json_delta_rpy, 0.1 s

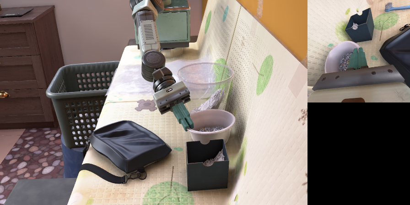R 830 76 70, 77 42 -47, 32 -90 -28, 4. Camera 1606 41 534, -89 -6 -45, -4 100 -6

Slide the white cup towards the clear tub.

{"arm": {"position": {"x": -2.0, "y": -8.8, "z": 0.2}, "rotation": {"roll": -0.6, "pitch": 0.3, "yaw": 0.0}, "grip": 0.05}}
